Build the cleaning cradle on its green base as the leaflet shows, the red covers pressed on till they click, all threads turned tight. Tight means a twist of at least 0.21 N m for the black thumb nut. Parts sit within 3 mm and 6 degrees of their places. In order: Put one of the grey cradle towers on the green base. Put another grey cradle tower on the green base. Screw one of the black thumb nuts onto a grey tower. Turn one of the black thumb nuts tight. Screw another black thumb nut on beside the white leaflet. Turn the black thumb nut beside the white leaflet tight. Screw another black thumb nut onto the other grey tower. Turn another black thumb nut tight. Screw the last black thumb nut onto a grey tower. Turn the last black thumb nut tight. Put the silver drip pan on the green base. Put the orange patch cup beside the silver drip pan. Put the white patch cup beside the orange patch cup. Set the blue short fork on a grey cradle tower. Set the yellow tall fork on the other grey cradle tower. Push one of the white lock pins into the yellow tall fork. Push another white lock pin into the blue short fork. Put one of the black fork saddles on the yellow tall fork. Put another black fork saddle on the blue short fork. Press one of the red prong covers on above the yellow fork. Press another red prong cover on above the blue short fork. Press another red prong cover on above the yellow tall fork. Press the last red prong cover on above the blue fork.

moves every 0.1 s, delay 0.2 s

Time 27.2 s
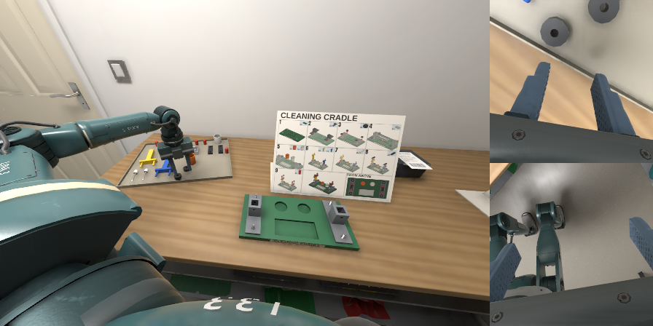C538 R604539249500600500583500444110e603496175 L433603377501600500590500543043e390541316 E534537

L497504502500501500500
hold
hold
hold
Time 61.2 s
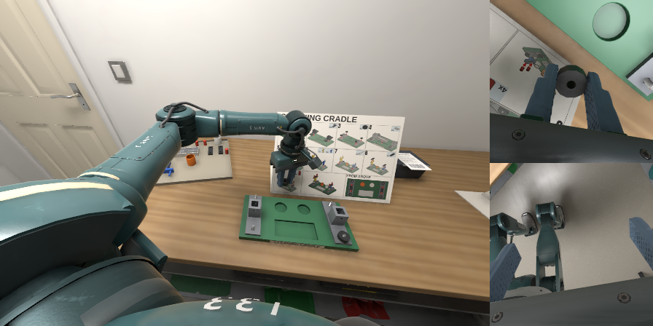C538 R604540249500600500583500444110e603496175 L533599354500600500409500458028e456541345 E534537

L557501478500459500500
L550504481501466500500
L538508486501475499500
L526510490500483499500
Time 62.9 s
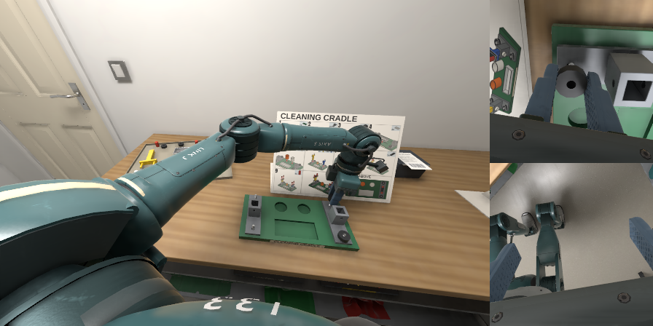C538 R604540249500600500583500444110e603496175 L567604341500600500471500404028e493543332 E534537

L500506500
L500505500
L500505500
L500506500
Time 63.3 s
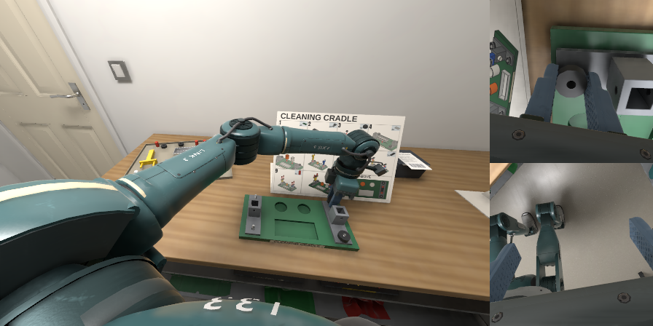C538 R604540249500600500583500444110e603496175 L567606341500600501471501404027e493545332 E534537

L500505500
L500502500500500500504
hold
hold
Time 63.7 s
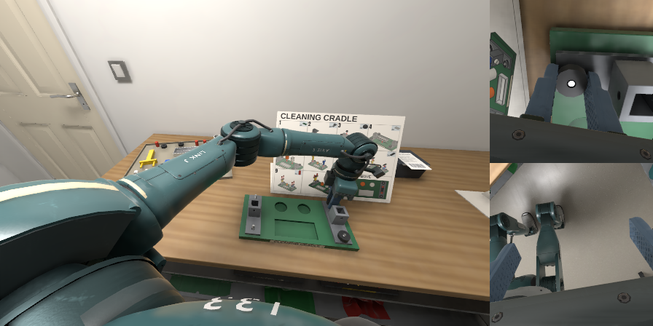C538 R604539249500600500583500444110e603496175 L568608341500600501471501404027e493546332 E534537

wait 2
L500501500500524500500
L500500500500549500500
L500500500500560500500
L500500500500560500500
L500500500500560500500
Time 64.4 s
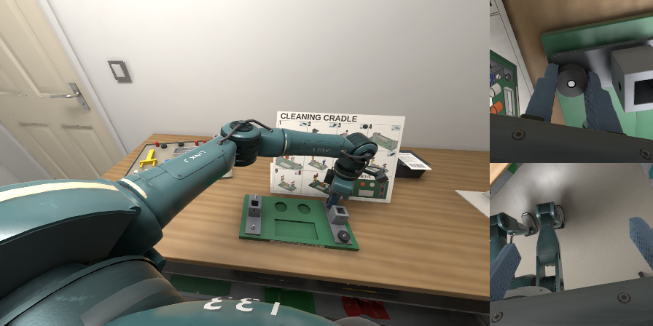C538 R604540249500600500583500444110e603496175 L567608341500600501441501419027e493546332 E534537

L500500500500560501500
L500500500500560501500
L500500500500560500500
L500500500500561501500
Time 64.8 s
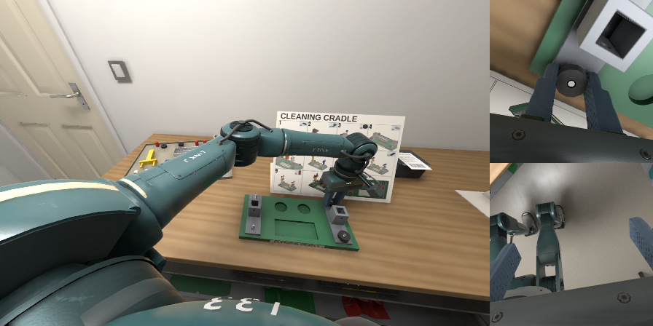C538 R604539249500600500583500444110e603496175 L568608341500600501400500493027e493546332 E534537

L500500500500561501500
L500500500500561500500
L500500500500560500500
L500500500500560500500
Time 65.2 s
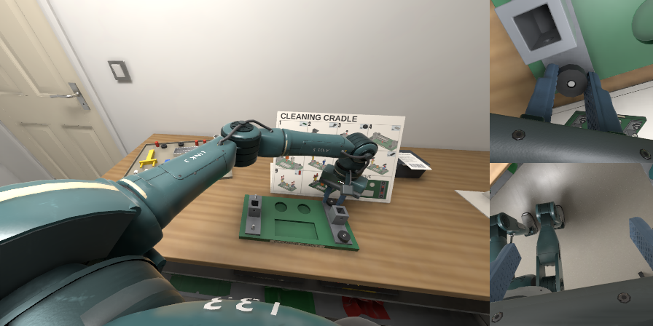C538 R604539249500600500583500444110e603496175 L568608341500600501431500572027e493546332 E534537

L500500500500561500500
L500500500500560500500
L500500500500560500500
L500500500500560500500
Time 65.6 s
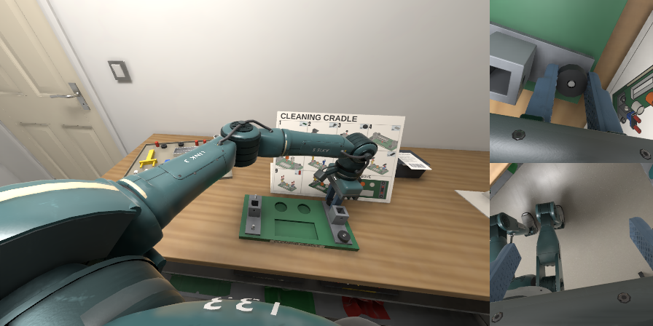C538 R604539249500600500583500444110e603496175 L568608341500600501511499599027e493546332 E534537

L500500500500561500500
L500500500500560500500
L500500500500560500500
L500500500500560500500
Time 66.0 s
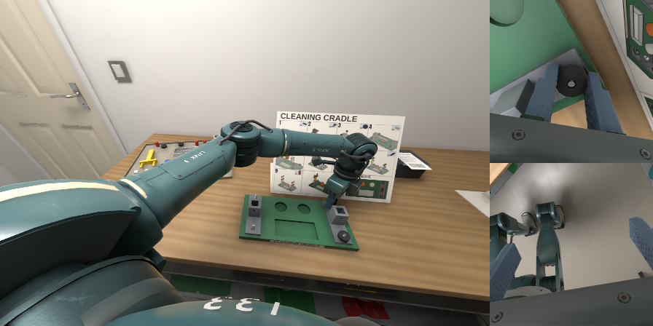C538 R604539249500600500583500444110e603496175 L568608341500600500583500556027e493546332 E534537

L500500500500561500500
L500500500500561500500
L500500500500553500512
L500500500500512500500
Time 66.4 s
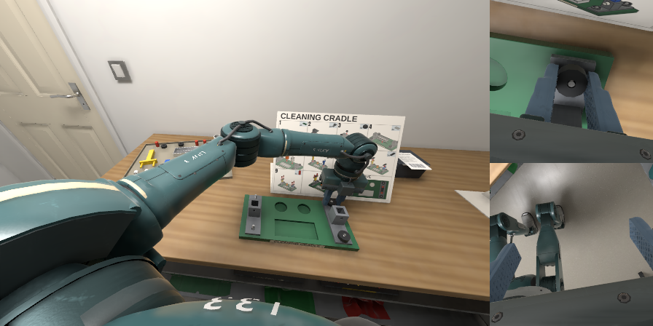C538 R604540249500600500583500444110e603496175 L568608341500600500596500472027e493546332 E534537

L500500500500468500500
L500500500500444500500
L500500500500440500500
L500500500500440500500
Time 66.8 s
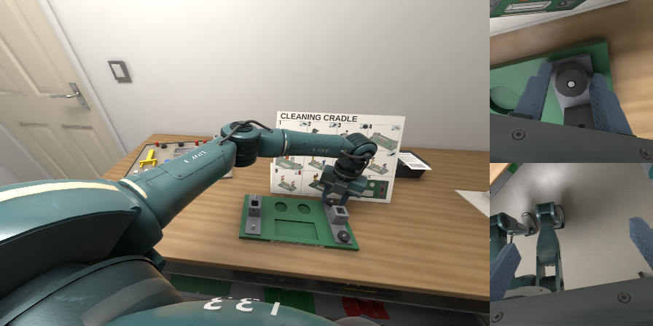C538 R604540249500600500583500444110e603496175 L568608341500600500588500453039e493546332 E534537

L500500500500440500500
L500500500500439500500
L500500500500440500500
L500500500500439500500
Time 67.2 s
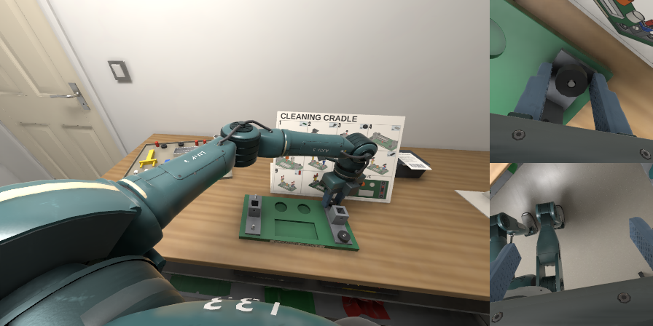C538 R604540249500600500583500444110e603496175 L568608341500600500593500537039e493546332 E534537

L500500500500440500500
L500500500501439500500
L500500501501440500500
L500500500500439500500
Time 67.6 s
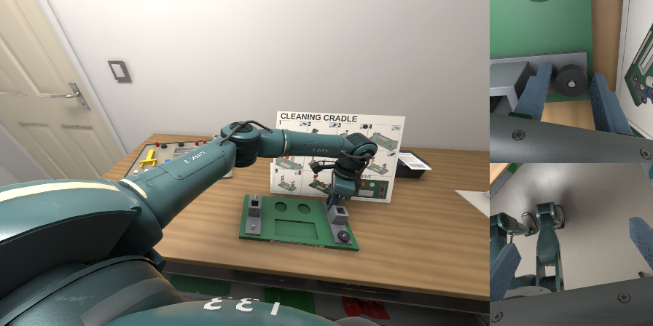C538 R604540249500600500583500444110e603496175 L568608341500600500531500595039e493546332 E534537

L500500500500440499500
L500500500500440500500
L500500500500440500500
L500500499500440500500
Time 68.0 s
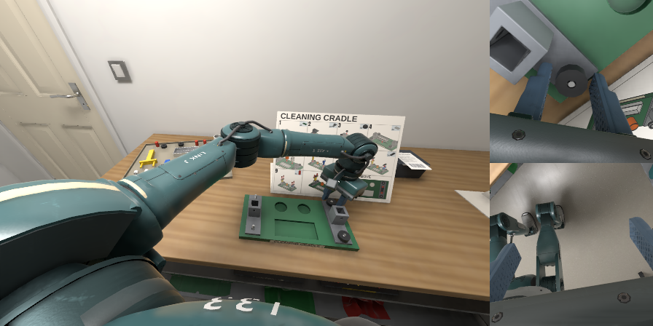C538 R604540249500600500583500444110e603496175 L568608341500600501447499585039e493546332 E534537

L500500500500440500500e499497500
L500500500500440500500
L500500500500440500500
L500500500500440500500
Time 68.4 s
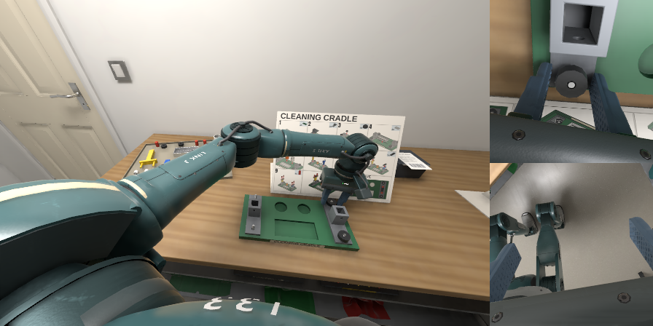C538 R604539249500600500583500444110e602496175 L568608341500600501401500514039e493546332 E534537

L500500500500440500494
L500500500500440500500
L500500500500444500500
L500500500500464500494
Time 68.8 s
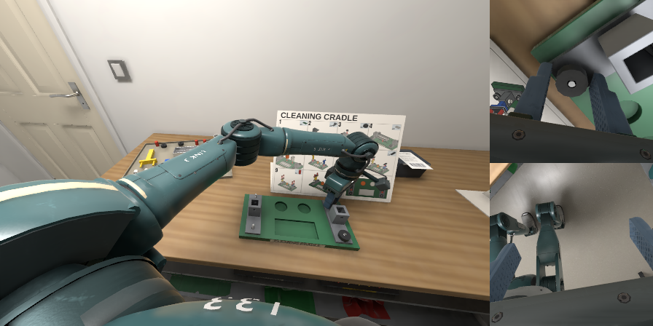C538 R604539249500600500583500444110e602495175 L568607341500600501425500433039e493545332 E534537

L500501500500486500500
L500501500500498500494
hold
hold
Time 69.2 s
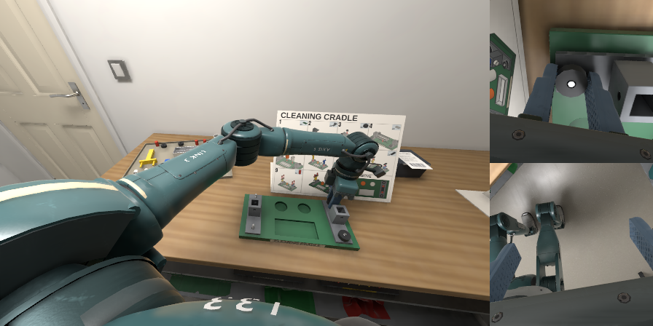C538 R604539249500600500583500444110e602496175 L568607341500600501470500404029e494545332 E534537

hold
L500501500500524500500
L500501500500548500500
L500501500500559500500
L500501500500560500500
L500501500500561500500
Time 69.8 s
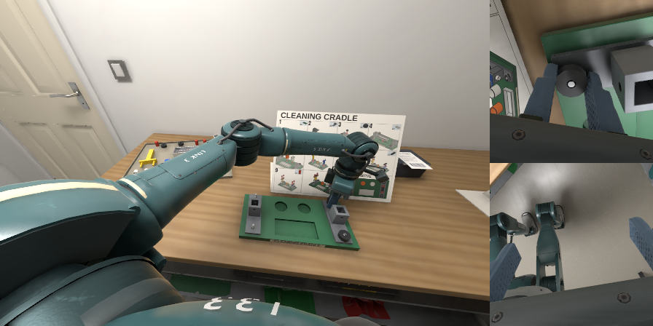C538 R604539249500600500583500444110e602496175 L568607341500600501441500419029e493545332 E534537

L500501500500561500500
L500501500500560500500
L500501500500560500500
L500501500500561500500
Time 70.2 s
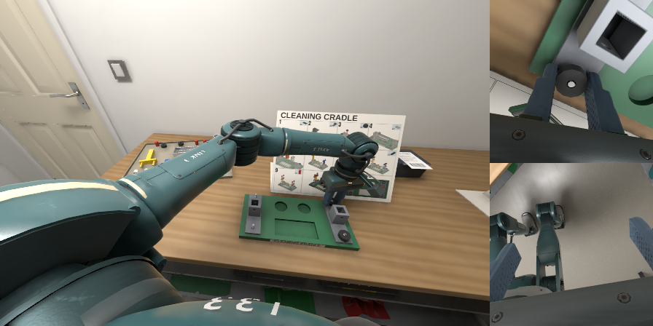C538 R604539249500600500583500444110e602496175 L568607341500600501400500493029e493545332 E534537

L500501500500561500500
L500501500500561500500
L500501500500561500500
L500501500500560500500
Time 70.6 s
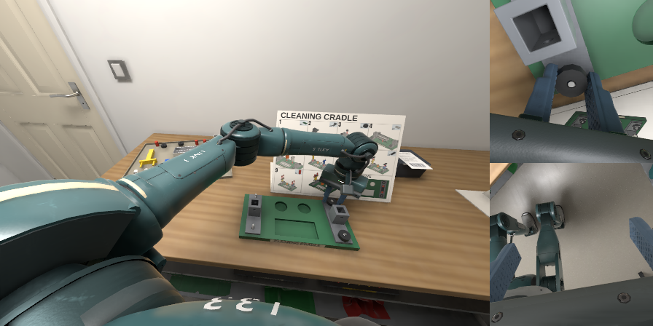C538 R604539249500600500583500444110e602496175 L568607341500600501431500572029e493545332 E534537

L500501500500560500500
L500501500500560500500
L500501500500560500500
L500501500501560500500
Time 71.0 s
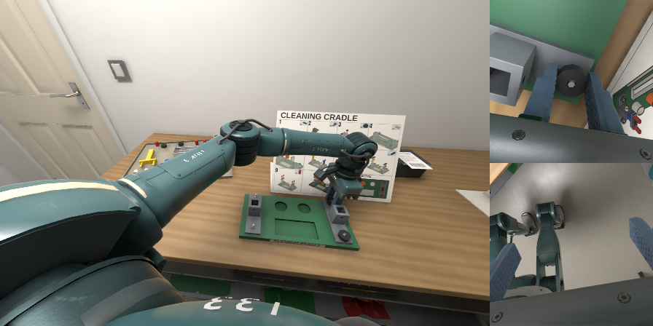C538 R604539249500600500583500444110e602496175 L568607341501600501511499599029e493545332 E534537

L500501500501561500500
L500501500500560500500
L500500500500560500500
L500500500500560500500
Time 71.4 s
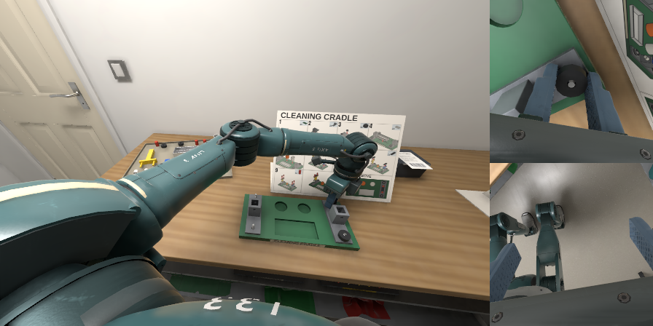C538 R604539249500600500583500444110e602496175 L568608341501600501583499556029e493546332 E534537

L500500500500561500500
L500501500500560500500
L500501500501553500510
L500500500501512500500
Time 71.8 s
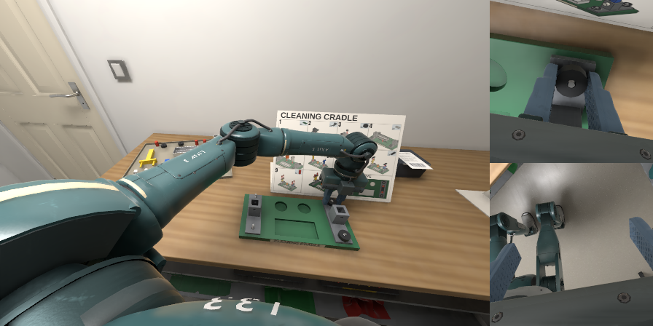C538 R604539249500600500583500444110e602496175 L568608341501600500596499472029e493546332 E534537

L500500500500468500500
L500499501500444500500
L500500500500440500500
L500500500500440500500
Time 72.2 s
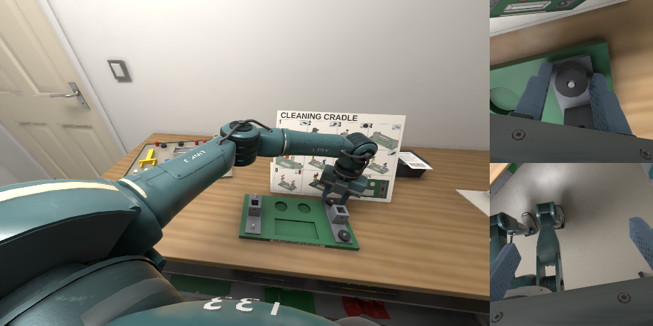C538 R604539249500600500583500444110e602496175 L567608341500600501588500453039e493546332 E534537

L500500500500440500500
L500500500500440500500
L500500500500440499500
L500500500500441499500
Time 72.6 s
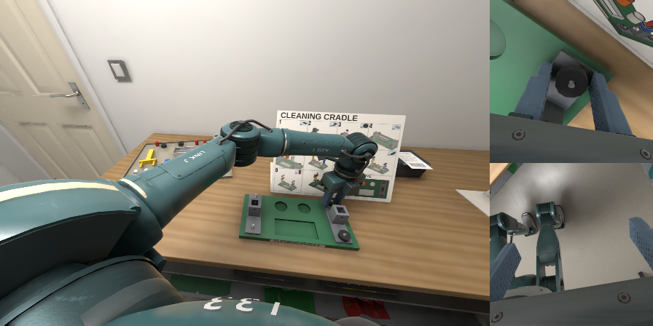C538 R604539249500600500583500444110e602496175 L567608341500600501593500537039e493546332 E534537

L500500500500439500500
L500500500500439500500
L500500500500440500500
L500500500500440500500e501496499
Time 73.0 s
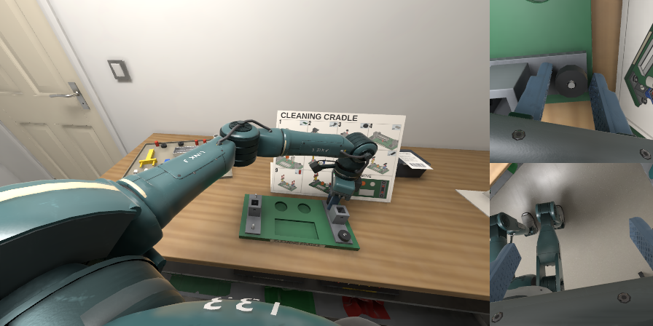C538 R604539249500600500583500444110e602496175 L568608341500600501531499595039e493546332 E534537

Re501500500 L500500500500440500500
L500500500500440500500
L500501500500440500500
L500499501500439499500
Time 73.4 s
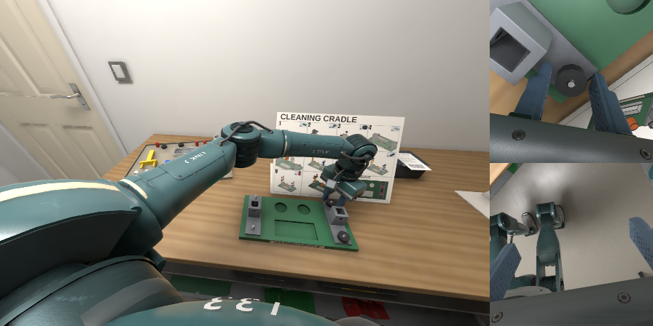C538 R604540249500600500583500444110e603496175 L568609341500600501447499585039e493546332 E534537

L500500500500440500500
L500500500500439500500
L500500499500439500500
L500500500500440500500
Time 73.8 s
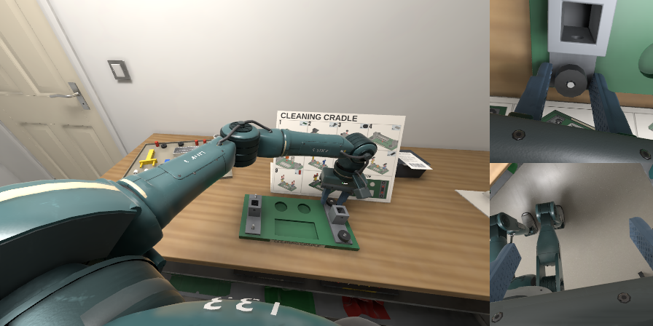C538 R604539249500600500583500444110e603496175 L567608341500600501401500515039e493546332 E534537

L500500500500440500494e501496500
L500500500500440500500
L500500500500444500494
L500499500500464500494
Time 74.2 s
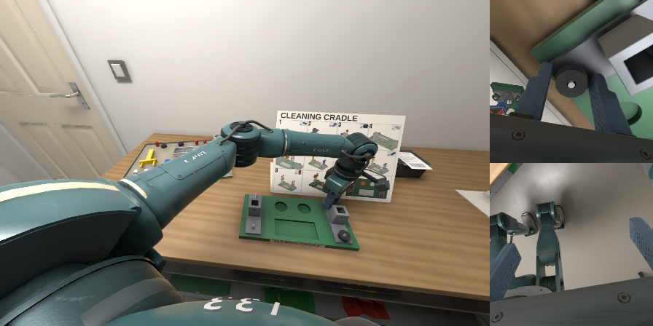C538 R604539249500600500583500444110e603496175 L568608341500600501426500433036e493545332 E534537

L500500500500486500494
hold
L500500500500500500494
hold
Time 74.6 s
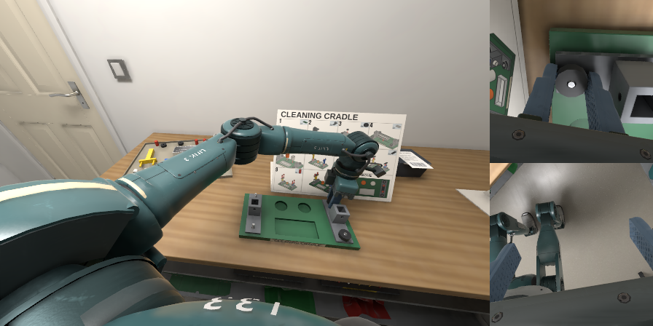C538 R604538249500600500583500444110e602495175 L567607341500600501470501404029e493544332 E534537

hold
L500500500500525500500
L500500500500550500500
L500500500500560500500
L500500500500561500500
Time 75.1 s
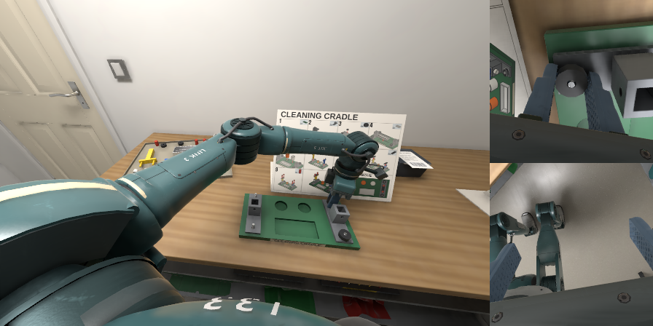C538 R604538249500600500583500444110e602495175 L567607341500600501449501414029e493544332 E534537

L500500500500561500500
L500500500500562500500
L500500500500562500500
L500500500500561500500
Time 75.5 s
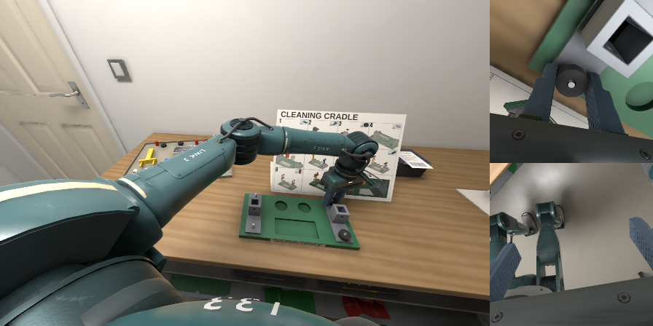C538 R604538249500600500583500444110e602495175 L567607341500600501401500485029e493544332 E534537

L500500500500562500500
L500500500500562500500
L500500500500561500500
L499500500500562500500
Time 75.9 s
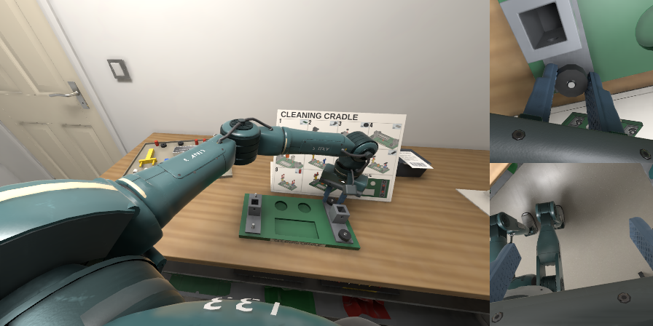C538 R604538249500600500583500444110e602495175 L568607341501600501426500567029e493545332 E534537

L499500500501562500500
L499500500501561500500
L499500500501561501500
L499500500501561501500
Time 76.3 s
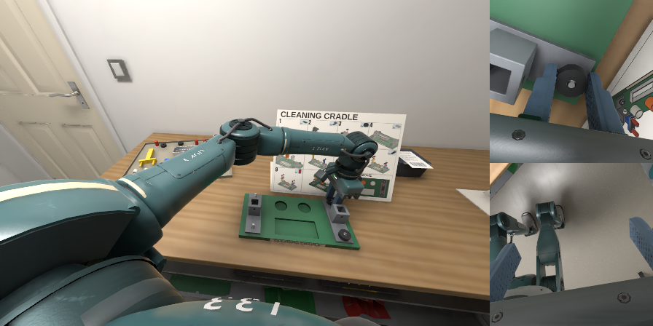C538 R604538249500600500583500444110e602495175 L568607341501600501506499600029e493545332 E534537

L500500500500561500500
L500500500500561500500
L500500500500561500500
L500500500500561500500
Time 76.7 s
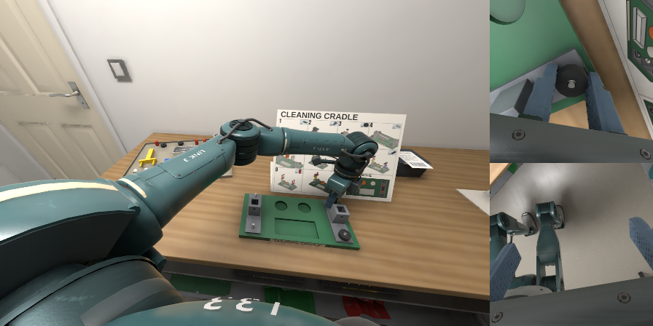C538 R604538249500600500583500444110e602495175 L568607341501600501581499558029e493545332 E534537

L500500500500561500500
L500500500500553500510
L500500500500512500500
L500500500500467500500
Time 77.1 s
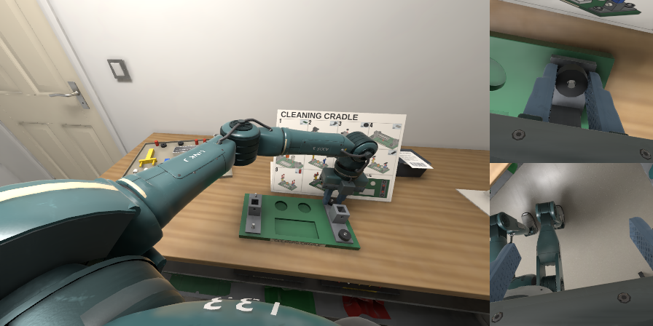C538 R604538249500600500583500444110e602495175 L568607341501600500597499476030e493545332 E534537

L500500500500443500500
L500500500500439500500
L500500500500439500500
L500500500500438500500
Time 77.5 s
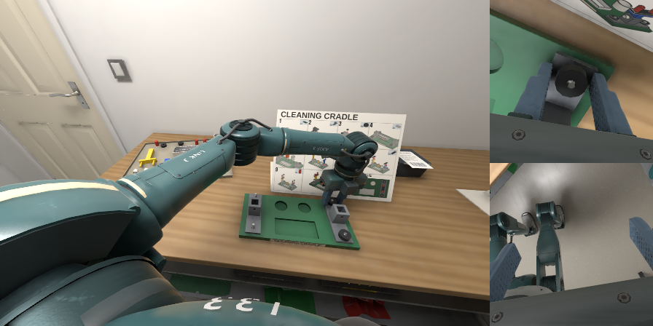C538 R604538249500600500583500444110e602495175 L568607341501600500598499519039e493545332 E534537

L500500500500439500500
L500500500500439500500
L500500500500438500500
L500500500500439500500
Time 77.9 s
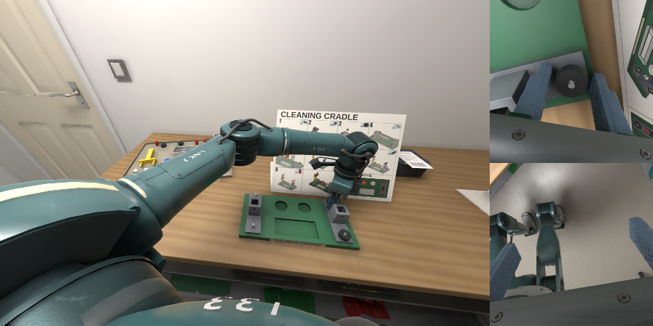C538 R604538249500600500583500444110e602495175 L568607341500600501547499588039e493545332 E534537

L500500500500439500500
L500500500500439500500
L500500500500438500500
L500500500500439500500
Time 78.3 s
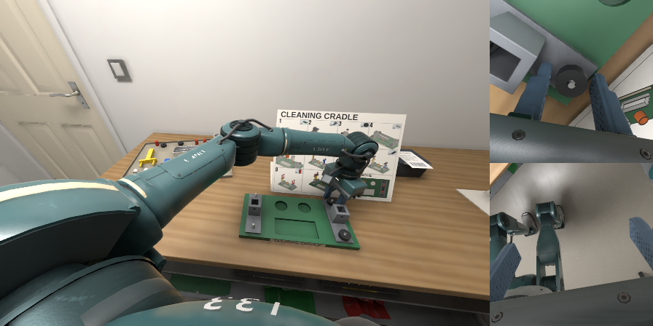C538 R604538249500600500583500444110e602495175 L568607341500600501461499592039e493545332 E534537

L500500500500439500500
L500500500500438500500e499496500
L500500500500438500500
L500500500500439500500
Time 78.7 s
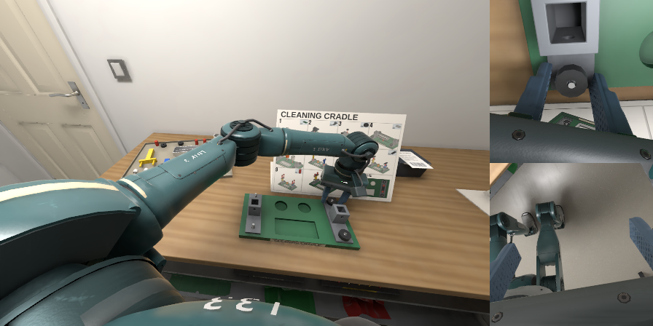C538 R604538249500600500583500444110e602495175 L568607341500600501404500528039e493545332 E534537

L500500500500439500500
L500500500500438500494
L500500500500439500500
L500500500500443500500
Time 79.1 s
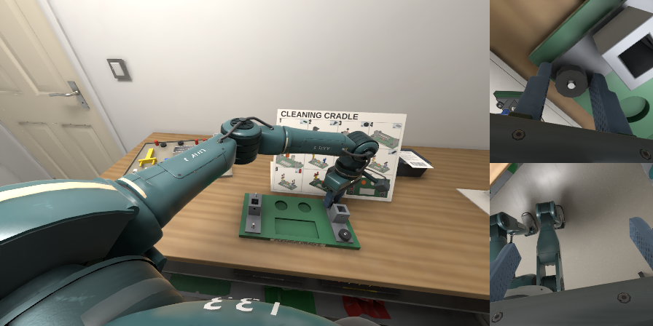C538 R604538249500600500583500444110e602495175 L567607341500600501418500442039e493544332 E534537

L500500500500463500494
L500500500500486500500
L500500500500498500494
hold
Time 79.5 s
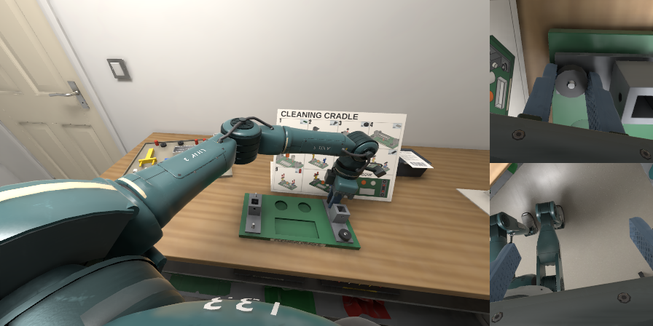C538 R604538249500600500583500444110e602495175 L567607341500600500470500405030e493544332 E534537

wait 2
L500500500500524500490
L500500500500548500500
L500500500500559500500
L500500500500559500500
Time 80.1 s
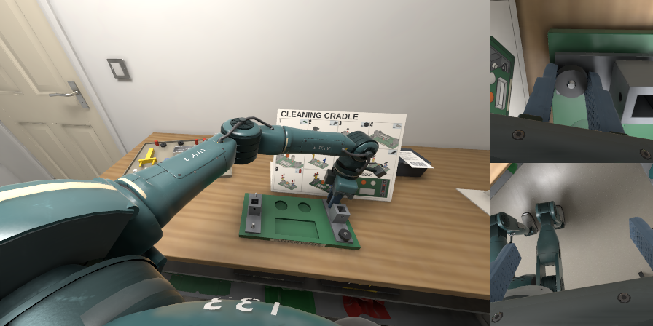C538 R604538249500600500583500444110e602495175 L567607341500600500459500409029e493544332 E534537

L500500500500559500500
L500500500500559500500
L500500500500560500500
L500500500500560500500
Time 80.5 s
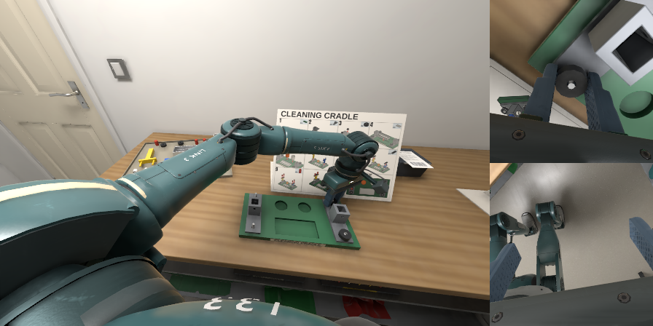C538 R604538249500600500583500444110e602495175 L568607341500600501404500471029e493544332 E534537

L500500500500560500500
L500500500500560500500
L500500500500559500500
L500500500500560500500
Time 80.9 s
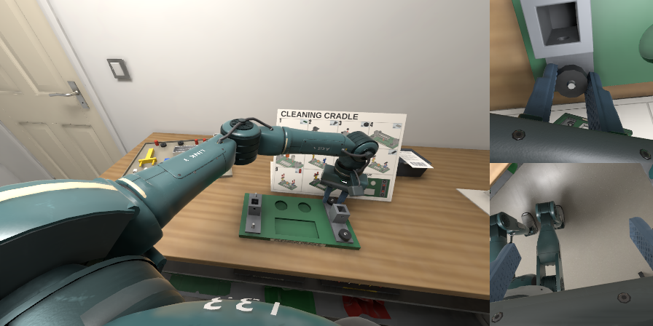C538 R604538249500600500583500444110e602495175 L568607341500600501416500555029e493545332 E534537

L500500500500559500500
L500500500500559500500
L500500500500560500500
L500500500500560500500
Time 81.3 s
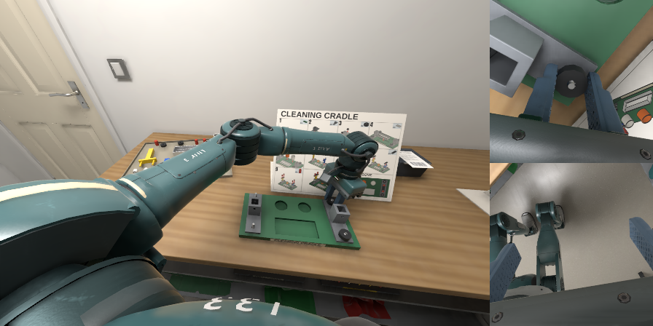C538 R604538249500600500583500444110e602495175 L568607341500600501487500599029e493545332 E534537

L500500500500559500500
L500500500500557500500
L500500500500543500500
L500499500500527500500
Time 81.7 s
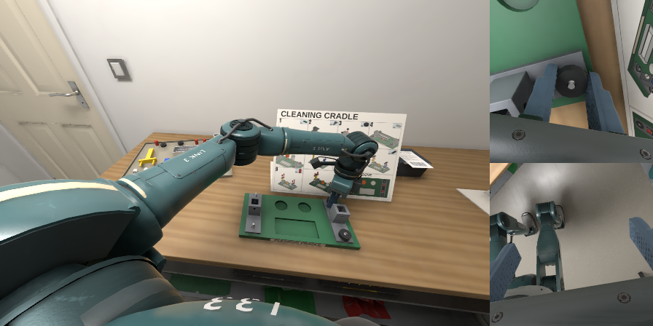C538 R604538249500600500583500444110e602495175 L568607341500600500567499575029e493545332 E534537

L500499500500519500500
L500499500500517500500
L500499500500517500500
L500499500500517500500
